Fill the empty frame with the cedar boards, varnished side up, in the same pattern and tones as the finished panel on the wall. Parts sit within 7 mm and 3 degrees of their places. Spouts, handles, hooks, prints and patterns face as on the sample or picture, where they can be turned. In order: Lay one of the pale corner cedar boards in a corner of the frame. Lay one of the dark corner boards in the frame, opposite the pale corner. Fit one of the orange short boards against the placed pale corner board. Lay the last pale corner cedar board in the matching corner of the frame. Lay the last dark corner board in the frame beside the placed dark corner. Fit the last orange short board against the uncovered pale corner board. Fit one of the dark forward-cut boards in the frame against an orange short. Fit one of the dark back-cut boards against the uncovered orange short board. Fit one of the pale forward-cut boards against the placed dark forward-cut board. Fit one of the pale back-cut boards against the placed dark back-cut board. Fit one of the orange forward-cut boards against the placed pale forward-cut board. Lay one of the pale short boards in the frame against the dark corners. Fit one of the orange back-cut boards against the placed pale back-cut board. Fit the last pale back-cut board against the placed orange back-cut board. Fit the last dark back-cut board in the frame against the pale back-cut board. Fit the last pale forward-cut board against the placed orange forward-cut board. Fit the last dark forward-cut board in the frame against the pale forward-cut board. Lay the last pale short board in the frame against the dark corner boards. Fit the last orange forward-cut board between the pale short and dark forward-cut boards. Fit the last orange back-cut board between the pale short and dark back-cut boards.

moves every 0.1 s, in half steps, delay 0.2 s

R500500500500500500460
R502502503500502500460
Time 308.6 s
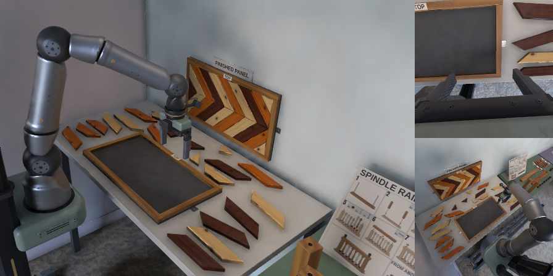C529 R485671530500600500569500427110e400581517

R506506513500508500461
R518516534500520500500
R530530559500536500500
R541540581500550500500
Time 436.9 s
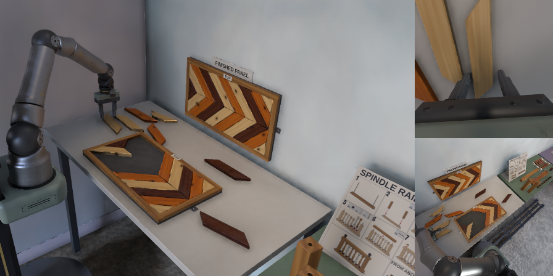C529 R392717679500600499419500441053e355610612

R502526499
R502522499
R500518500
R500512500
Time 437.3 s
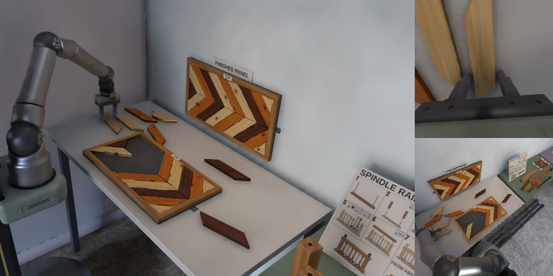C529 R392722679500600500419500441053e356612614

R500506500
hold
hold
hold
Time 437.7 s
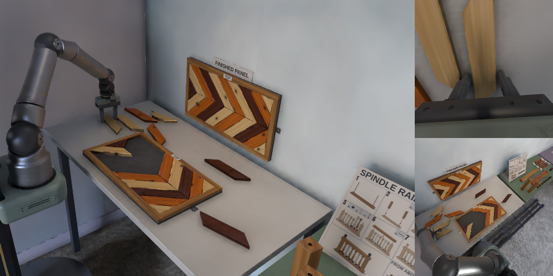C529 R392723679500600500419500441053e356613615

R500498500500502500460
R500498500500502500460
R500500500500500500460
R500500500500500500490
R500494500500500500490
R500480500500500500490
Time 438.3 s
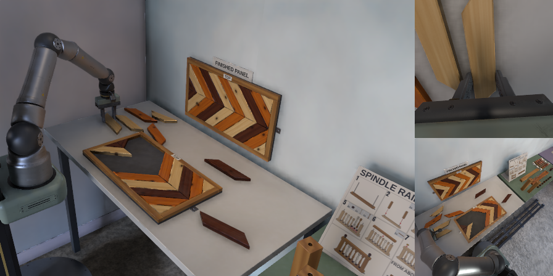C529 R392723679500600500419500442043e356613615

R501468494500498500500
R504460485499496498500
R513458462499490498500
R522466428500484500500
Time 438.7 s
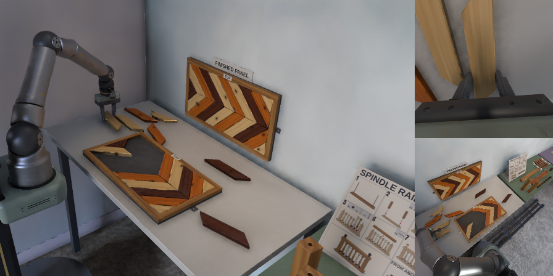C529 R393717678500600500420500441043e355609612

R531476403500478500500
R536486388498472501500
R537494382498470501500
R538498379498472501500
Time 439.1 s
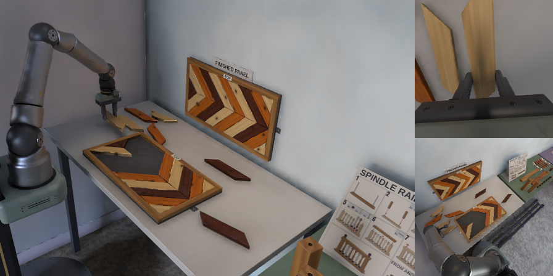C529 R399711658500600500431500428043e359598599

R538500379500472500500
R538500379499472498500
R536498380497472499500
R537500382498472501500
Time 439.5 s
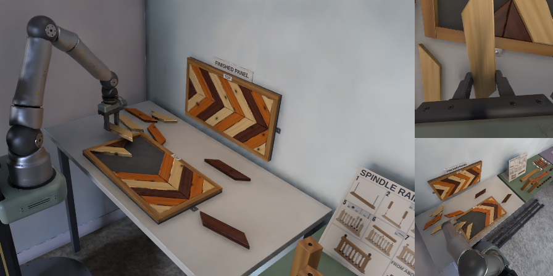C529 R408711631500600501448501415043e365589583

R539500381500472500500
R538500379499472498500
R538500379497470499500
R539504381498470501500
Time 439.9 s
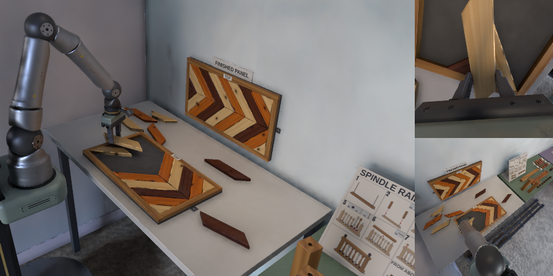C529 R417711605500600501468501405043e369584569

R536508388498472501500
R533512394499476498500
R525516419499480498500
R516516451500488500500
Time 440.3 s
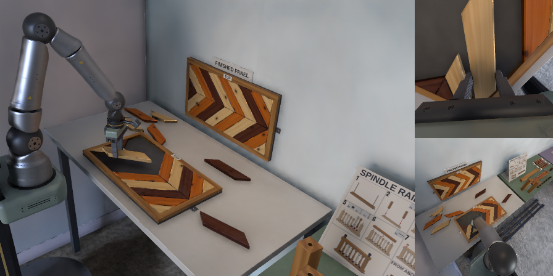C529 R425713580500600500488500401043e373583561

R507512478498494501500
R503504493
R502500499499500498500
hold
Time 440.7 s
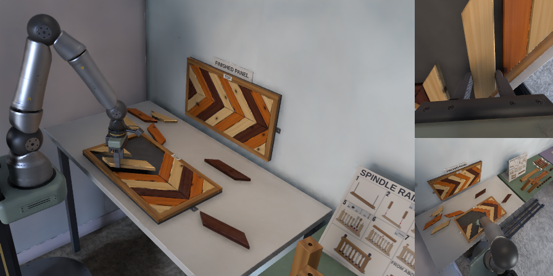C529 R427715573500600500495500400043e376583561

hold
R501510502
R501520502
R500524500
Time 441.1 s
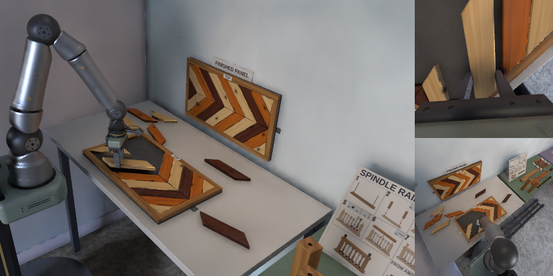C529 R427716573500600500494500400043e377584561

R500520500
R501514502
R500508500
hold
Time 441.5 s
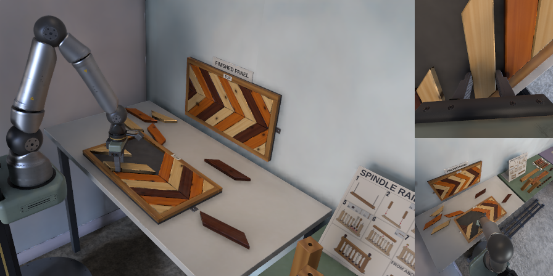C529 R428721573500600500494500400043e380585564

hold
hold
R500502500500500500510
hold
hold
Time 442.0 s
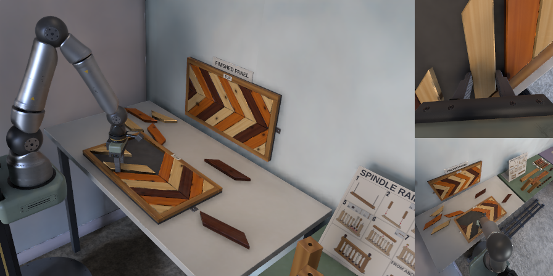C529 R427721573500600500494500400046e381585564

hold
R498494501491500501500
R495486503477500501500e475504543
R499486496472500502500e478508546
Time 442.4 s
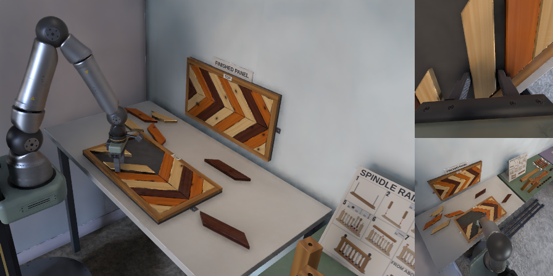C529 R427721573500600499494499400053e380586565

R510492482479500502500
R517498472
R514500474497500499500
R512500482
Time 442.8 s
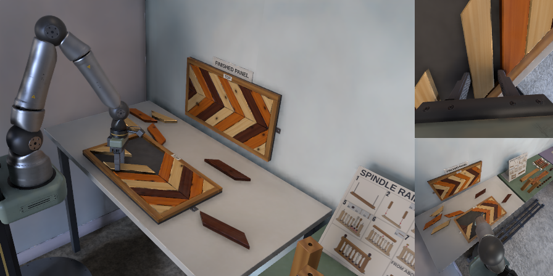C529 R429719571499599483494483402053e378587572

R506500491
hold
R499500498
hold
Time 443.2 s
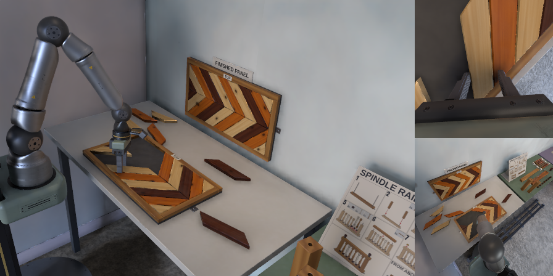C529 R431719567499598483494483402053e379587571

hold
R499496506
R498490508501500502500
R500486507
R503484501
R508480494502500499500
